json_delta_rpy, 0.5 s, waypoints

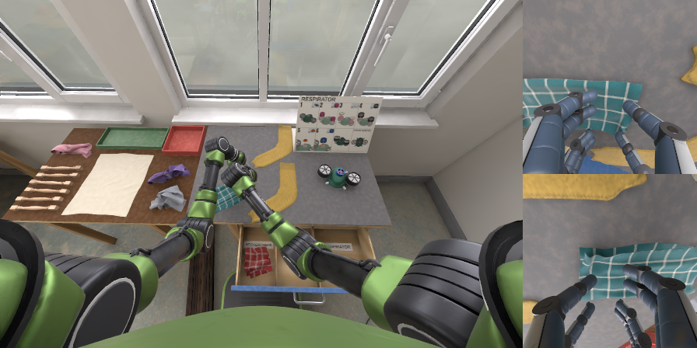R 531 84 807, 12 18 -98, -59 80 8, 35, tips 0 -27 145, 12 26 146, -12 26 147. L 597 114 807, -14 0 -99, 45 -89 -6, 35, tips 0 27 145, 12 -26 146, -12 -26 146. Base. Head 0 57. Camera 104 1 1601, 54 0 -84, 0 -100 0

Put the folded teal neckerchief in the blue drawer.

{"right": {"position": {"x": 0.7, "y": -7.8, "z": -28.4}, "rotation": {"roll": 0.5, "pitch": 0.2, "yaw": -1.7}, "grip": 0.29, "thumb": {"thumb_x": 0.0, "thumb_y": -0.3, "thumb_z": 0.1}, "index": {"index_x": 0.0, "index_y": -0.4, "index_z": -0.2}, "middle": {"middle_x": 0.0, "middle_y": 0.1, "middle_z": -0.8}}, "left": {"position": {"x": 3.6, "y": -6.1, "z": -27.5}, "rotation": {"roll": 0.4, "pitch": -0.3, "yaw": -0.5}, "thumb": {"thumb_x": 0.0, "thumb_y": 0.3, "thumb_z": 0.1}, "index": {"index_x": 0.0, "index_y": 0.1, "index_z": 0.1}, "middle": {"middle_x": 0.0, "middle_y": 0.4, "middle_z": 0.2}}}
